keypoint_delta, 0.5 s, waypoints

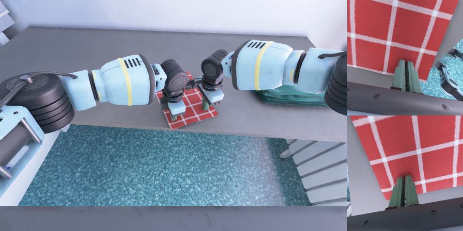R 132 501 405, 1 100 1, -36 -1 93, 4. L -1 501 353, 0 100 1, 35 1 -94, 4. Base. Head 0 54. Camera 1265, 0 81 58, 100 0 0

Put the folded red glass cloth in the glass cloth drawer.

R476502468495501493500501503 L467503491496499493502499504
